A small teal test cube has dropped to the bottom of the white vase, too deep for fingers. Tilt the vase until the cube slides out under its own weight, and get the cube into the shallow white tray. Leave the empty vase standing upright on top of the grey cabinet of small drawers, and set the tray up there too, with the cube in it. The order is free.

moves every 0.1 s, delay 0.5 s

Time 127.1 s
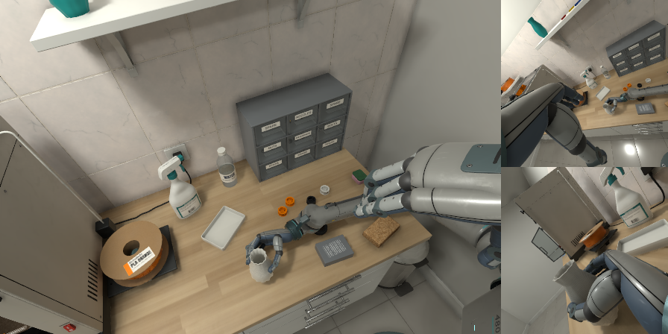C547 R483693331461513409408499539056t517510623i521578623m504583623r487584620l472580607e610683378 L540567288500600501574501432093t515510622i521397619m504395623r487394619l472398598e564593226

R485496525518503502500
R485496526518503501500
R484498527518503501500
R484499526518503501500
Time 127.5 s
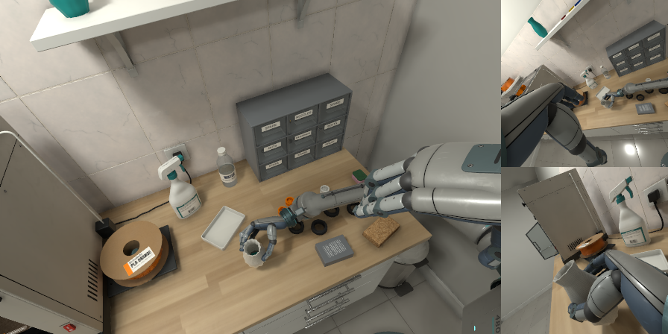C547 R478688340458534416409487540056t515510623i521578623m504583623r487584620l472581607e607673379 L540567288499600501574501432093t515510622i521397619m504395623r487394619l472398598e564593226

R484501526518503501500
R484500527518503501500
R484504526518503500500
R485506525518503500500
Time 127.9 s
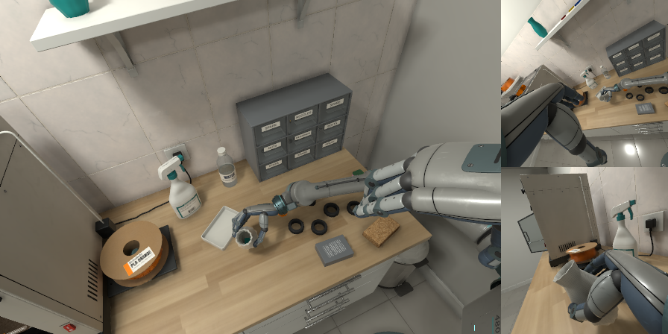C547 R473687350455552428411476538056t515510623i521578623m504583623r487584620l472581607e602666377 L540567288499600501574501432093t515510622i521397619m504395623r487394619l472398598e564593227

R486507524518503500500
R486506524518504501500
R487507522518504500500
R488509520518503499500
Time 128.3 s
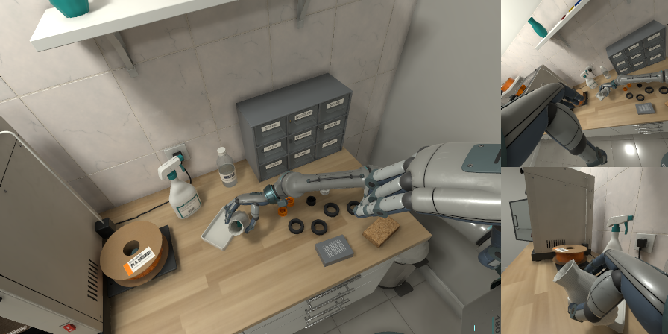C547 R466687362452569446413465534056t515510623i521578623m504583623r487584620l472581607e596662374 L540567288499600501574501432093t515510622i521397619m504395623r487394619l472398598e564593227

R489508519519503499500
R490507517519503499500
R492505513518503499500
R494503509516503499500
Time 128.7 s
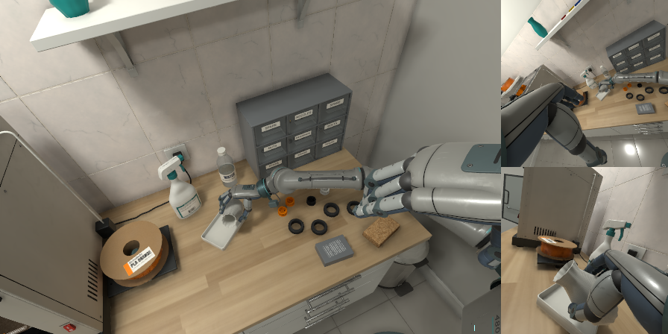C547 R459691375450581471414456526056t515510623i521578623m504583623r487584620l472581607e589661369 L540567288499600501574501432093t515510622i521397619m504395623r487394619l472398598e564593227

R497501506510502500500e496497496
R499500502504501500500e499500499
Re500503501
hold
